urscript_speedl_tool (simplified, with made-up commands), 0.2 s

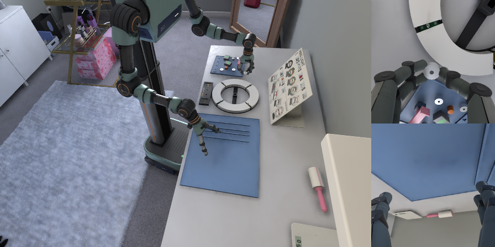R 53 984 684, 49 83 -25, 46 0 89, 126, tips 0 -75 146, 12 74 147, -12 74 147. L 322 1025 1271, 0 100 0, -98 0 -21, 16, tips 0 16 145, 12 -17 146, -12 -15 146. Base. Camera 1121, -6 77 64, 100 8 0

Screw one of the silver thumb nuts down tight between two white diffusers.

right: speedl(in_tool([0.000, 0.000, 0.000, 0.00, 0.00, 0.00]), a=5)
right: rq_move(0)
right: set_thumb([0.000, 0.000, 0.000])
right: set_index([0.000, 0.000, 0.000])
right: set_middle([0.000, 0.000, 0.000])
left: speedl(in_tool([0.076, 0.014, 0.000, -0.01, 0.00, -1.95]), a=5)
left: rq_move(253)
left: set_thumb([0.000, 0.000, 0.000])
left: set_index([0.000, 0.000, 0.000])
left: set_middle([0.000, 0.000, 0.000])
set_base([0.000, 0.000, 0.00])
